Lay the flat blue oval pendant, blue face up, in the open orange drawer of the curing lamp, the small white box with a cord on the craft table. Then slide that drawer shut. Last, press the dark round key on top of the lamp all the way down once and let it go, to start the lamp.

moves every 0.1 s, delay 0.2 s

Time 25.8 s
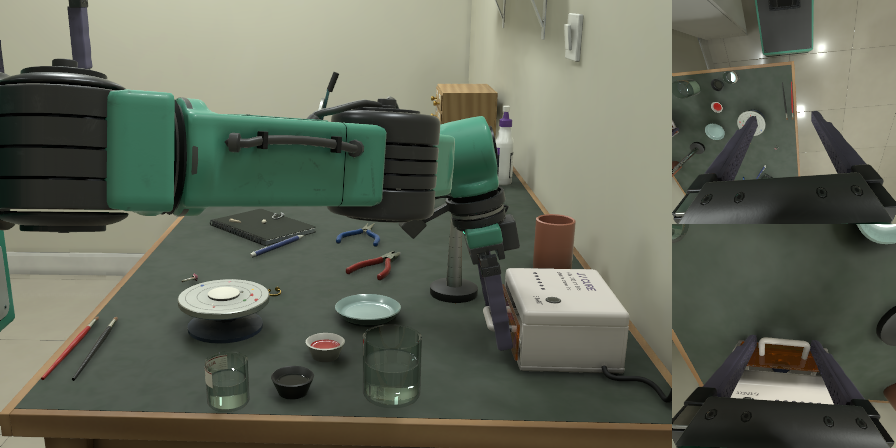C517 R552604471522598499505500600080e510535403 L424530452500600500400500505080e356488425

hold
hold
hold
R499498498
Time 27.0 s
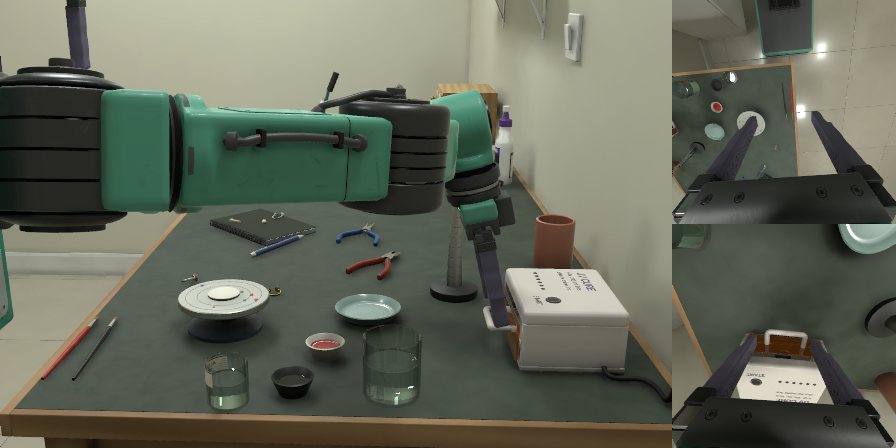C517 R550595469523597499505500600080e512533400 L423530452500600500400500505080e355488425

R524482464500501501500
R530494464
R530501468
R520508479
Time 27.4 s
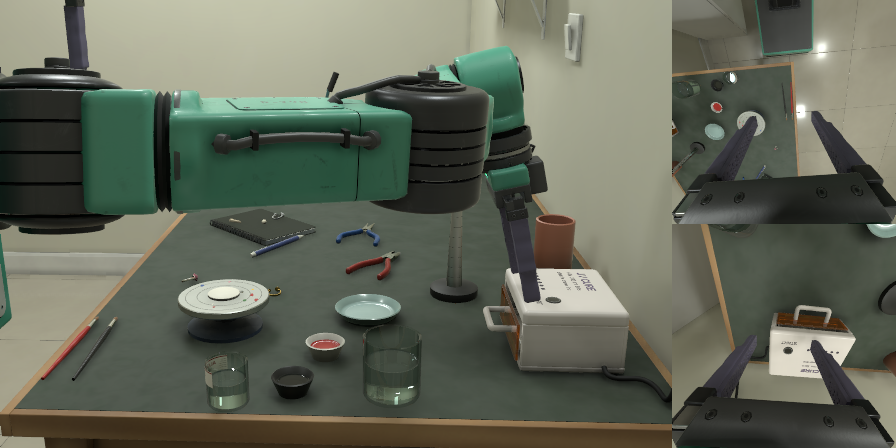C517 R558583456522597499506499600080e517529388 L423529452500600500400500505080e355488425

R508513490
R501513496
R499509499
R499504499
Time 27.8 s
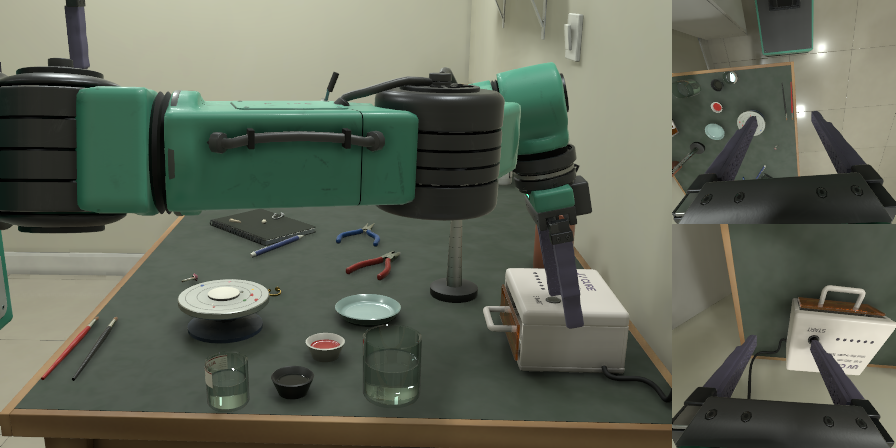C517 R565588448522598499506500600080e519528382 L423529452500600500400500505080e355488425

hold
R499503499499500500500
hold
R499500499
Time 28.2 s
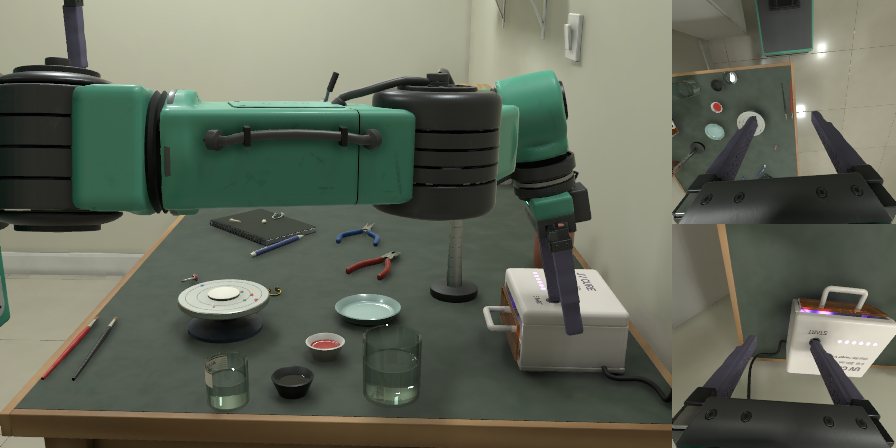C517 R565589448522597500506499600080e519528382 L423529452500600500400500505080e356488426

R498485498
R495467497
R488457491
R480455485
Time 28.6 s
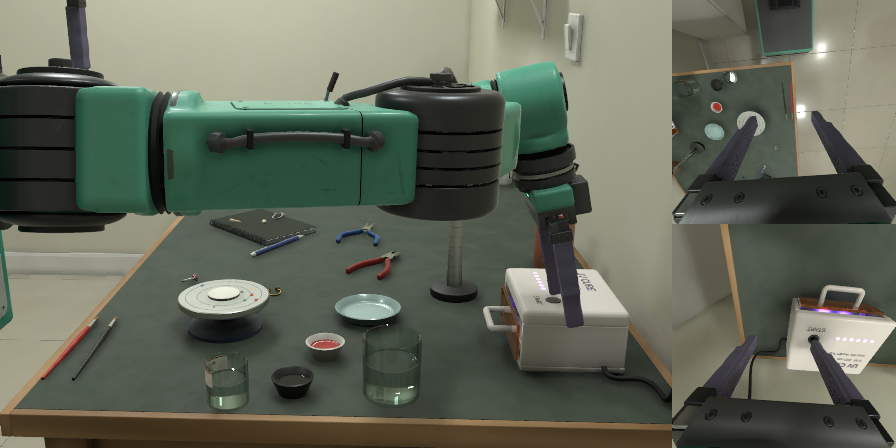C517 R565585448522597499506500600080e519528381 L423530452500600500400500505080e356488426

R479461484
R482470487
R490483493
hold
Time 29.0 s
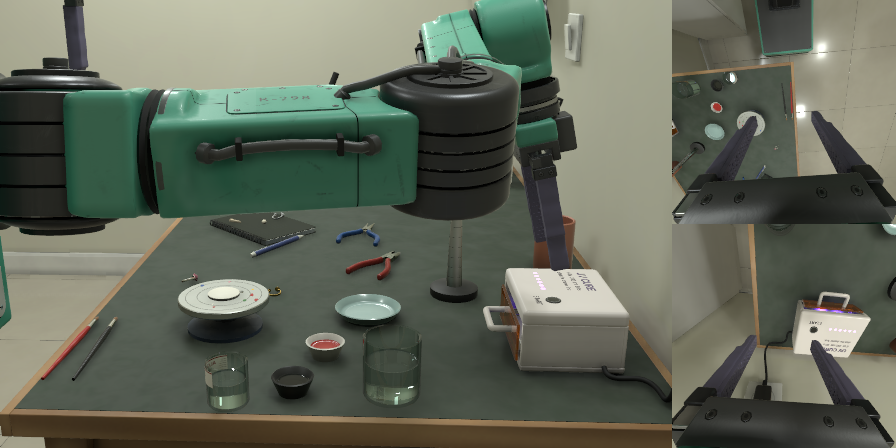C517 R558568443523597499506499600080e519525375 L423529452500600500400500505080e355488425

R498499499
hold
hold
hold
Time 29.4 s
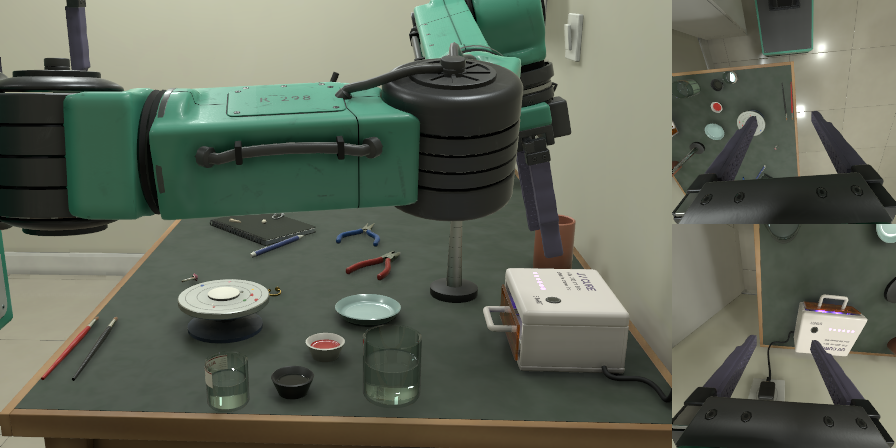C517 R556565442522597499506500600080e520525374 L423530452500600500400500505080e356488426

hold
hold
hold
hold
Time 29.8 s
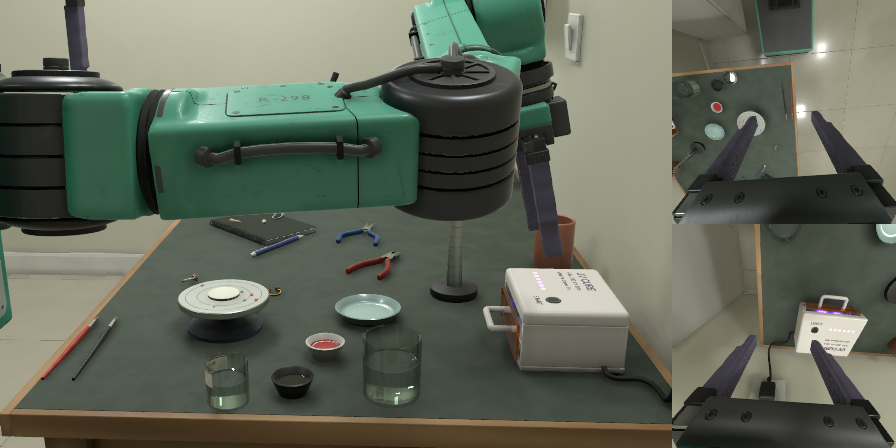C517 R556565442522597499506500600080e520525374 L423529452500600500400500505080e355488425

hold
hold
hold
hold
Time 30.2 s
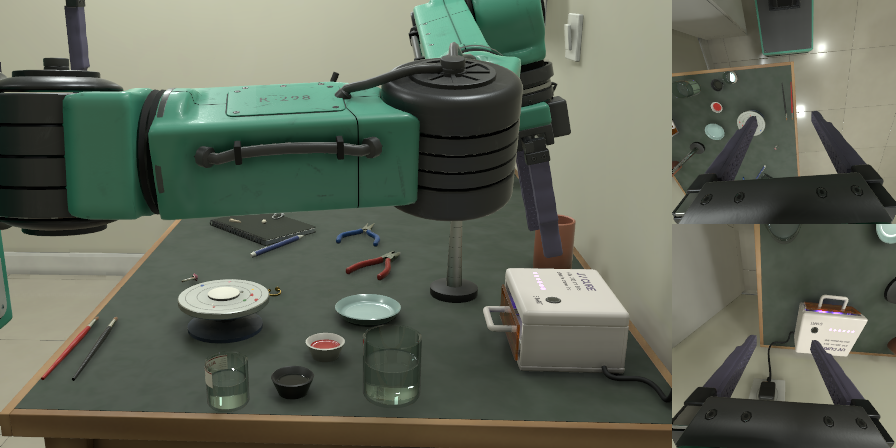C517 R556565442522597499506500600080e520525374 L423529452500600500400500505080e355488425

hold
hold
hold
hold
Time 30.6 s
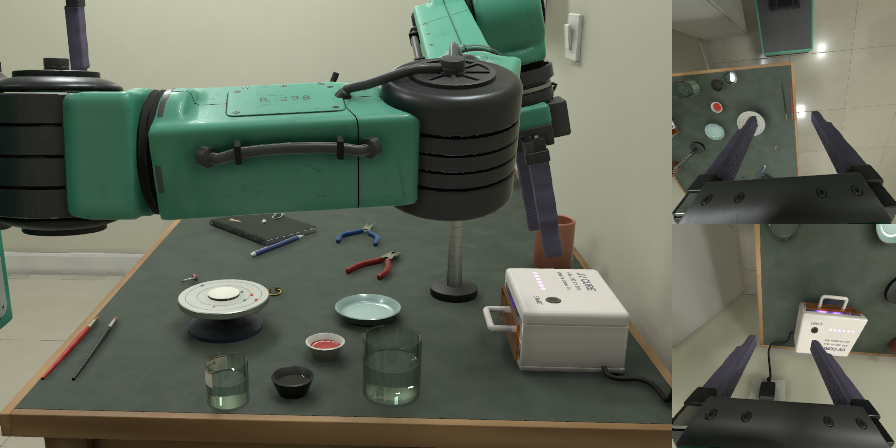C517 R556565442522597499506500600080e520525374 L423529452500600500400500505080e355488425

hold
hold
hold
hold
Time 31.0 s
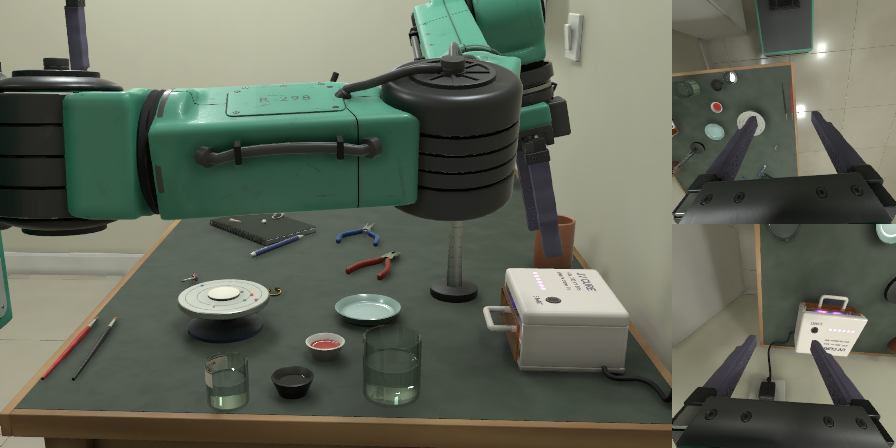C517 R556565442522597499506500600080e520525374 L423529452500600500400500505080e355488425

done
